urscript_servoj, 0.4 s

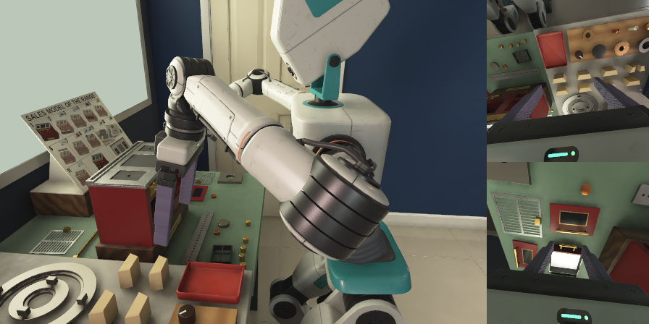R joints 111 46 -122 99 -89 63 51, 540 -258 66, 25 0 -97, 0 100 0, 68. L joints 149 71 -116 121 -68 99 -132, 365 320 269, 20 0 -98, 0 100 0, 128. Torso joints 268. Base. Camera 173 818 592, 11 -92 -38, -99 -12 -1
servoj([1.9406, 0.8102, -2.1234, 1.7317, -1.5619, 1.0966, 0.8968]) # right
rq_move(120) # right
servoj([2.5996, 1.2408, -2.0297, 2.1121, -1.1796, 1.7258, -2.3002]) # left
rq_move(0) # left
set_torso([0.268])
set_base([0.000, 0.000, 0.0000])

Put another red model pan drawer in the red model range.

servoj([1.9224, 0.7877, -2.1149, 1.6909, -1.5632, 1.0850, 0.8851]) # right
set_base([0.000, 0.000, -0.0002])
